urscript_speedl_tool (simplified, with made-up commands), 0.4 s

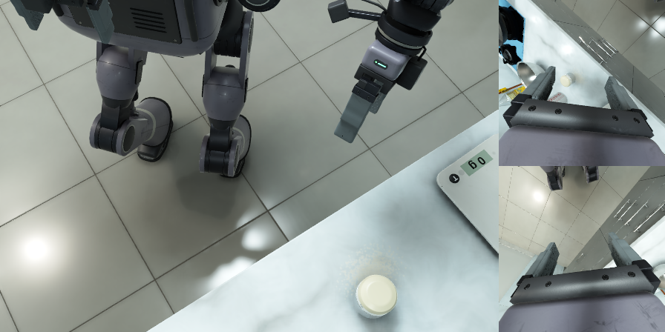R -246 606 471, 0 100 0, 98 0 -22, 94. L 162 685 370, -27 87 -42, 49 50 71, 94. Camera 908, 0 92 39, 100 0 0

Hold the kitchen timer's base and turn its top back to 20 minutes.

right: speedl(in_tool([0.000, 0.000, 0.000, 0.00, 0.00, 0.00]), a=5)
right: rq_move(0)
left: speedl(in_tool([-0.118, -0.013, 0.091, 0.42, 0.08, -0.95]), a=5)
left: rq_move(0)
